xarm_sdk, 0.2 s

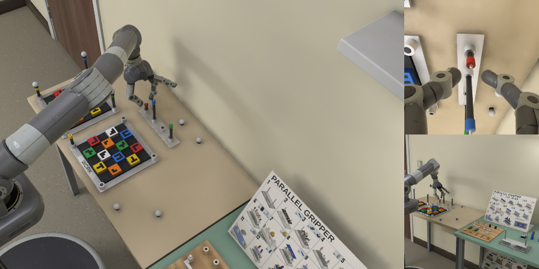R 723 150 90, 4 -27 -96, 100 -7 6, 28, tips 0 -27 176, 30 116 164, 0 24 178, -30 125 157. Base. Camera 18 -880 1476, 43 43 -79, 75 -66 5
arm.set_servo_cartesian([722.6, 150.0, 90.1, 176.5, 15.3, 85.0])
arm.set_gripper_position(154)
arm.move_thumb(0.0, -26.7, 175.9)
arm.move_index(30.3, 116.2, 164.2)
arm.move_middle(0.0, 24.3, 178.4)
arm.move_ring(-30.3, 124.7, 156.8)
base.move(0.0, 0.0, 0.0)

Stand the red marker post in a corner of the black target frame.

arm.set_servo_cartesian([722.7, 150.1, 76.0, 176.4, 15.2, 85.0])
arm.set_gripper_position(157)
arm.move_thumb(0.0, -27.7, 175.7)
arm.move_index(30.3, 121.5, 159.1)
arm.move_middle(0.0, 24.4, 178.3)
